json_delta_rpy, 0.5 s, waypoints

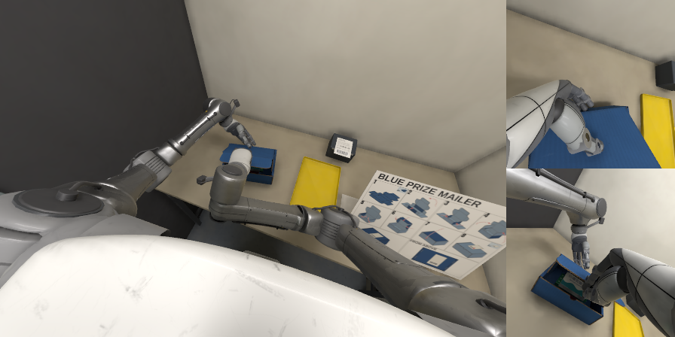R 446 166 970, 26 2 -96, 96 10 26, 0, tips 17 43 135, 24 53 134, 6 48 131, -11 53 131. L 635 183 889, -43 -75 -50, -70 -7 71, 69, tips 12 -8 134, 25 -94 135, 6 -95 135, -10 -100 131. Base. Head 16 57. Camera 121 22 1499, 53 16 -84, 28 -96 0

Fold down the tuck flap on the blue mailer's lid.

{"right": {"position": {"x": 1.1, "y": -1.2, "z": -28.0}, "rotation": {"roll": 0.3, "pitch": -1.8, "yaw": -0.1}, "thumb": {"thumb_x": 1.3, "thumb_y": 6.6, "thumb_z": -2.0}, "index": {"index_x": 0.0, "index_y": 1.0, "index_z": 0.0}, "middle": {"middle_x": 0.4, "middle_y": 6.7, "middle_z": 3.6}, "ring": {"ring_x": -0.1, "ring_y": 1.9, "ring_z": 1.1}}, "left": {"position": {"x": -1.5, "y": -0.9, "z": -1.7}, "rotation": {"roll": -0.1, "pitch": 0.8, "yaw": 0.1}, "thumb": {"thumb_x": -0.2, "thumb_y": 0.0, "thumb_z": 0.1}, "index": {"index_x": 0.0, "index_y": -0.3, "index_z": 0.0}, "middle": {"middle_x": -0.3, "middle_y": 0.2, "middle_z": 0.0}, "ring": {"ring_x": -3.0, "ring_y": 14.3, "ring_z": -0.2}}, "base": {"forward": -0.2, "left": 0.0, "turn_left": 0.0}}
